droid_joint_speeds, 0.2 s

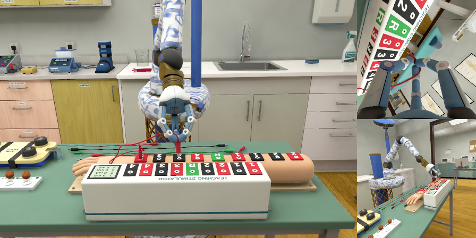R joints -17 33 -14 109 -34 -11 39, 683 64 1010, 74 8 -67, 67 6 74, 6, tips 0 -16 147, 7 2 142, -8 3 143. Torso joints 582. Base. Camera 1327 74 1297, -94 -1 -34, -1 100 -2

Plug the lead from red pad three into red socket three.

[-0.21, 0.26, -0.26, 0.00, 0.23, -0.30, -0.10, 1.00, 0.000, 0.000, 0.000, 0.000, 0.000, 0.000, 0.000, 0.000, 0.000, 0.001, 0.000, 0.000, 0.00]
